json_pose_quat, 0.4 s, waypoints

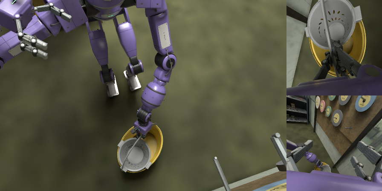R 398 -197 1302, 62 72 -32, 78 -61 13, 128. L 591 1 365, 32 -15 -94, -81 -56 -18, 0. Camera 874 -90 1872, -35 12 -93, 31 95 0
{"right": {"position": [0.398, -0.197, 1.302], "rotation": [0.206, -0.713, -0.391, -0.545], "gripper": 0.128}, "left": {"position": [0.591, 0.001, 0.365], "rotation": [0.009, -0.865, 0.469, -0.178], "gripper": 0.000}}

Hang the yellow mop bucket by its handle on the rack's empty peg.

{"right": {"position": [0.397, -0.197, 1.302]}, "left": {"position": [0.589, 0.000, 0.426], "rotation": [0.003, -0.862, 0.470, -0.190]}}
